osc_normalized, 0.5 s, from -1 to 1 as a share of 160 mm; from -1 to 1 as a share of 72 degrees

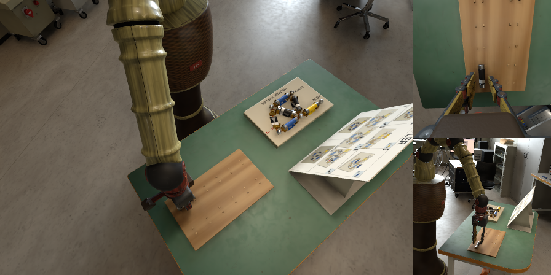R 621 -355 910, 0 1 -100, 100 -1 0, 34. Base. Camera 811 -371 1629, -40 26 -88, 60 80 -4

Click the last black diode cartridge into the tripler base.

[0.000, 0.018, -0.004, 0.000, 0.000, 0.000, 0.49, 0.000, 0.000, 0.000]
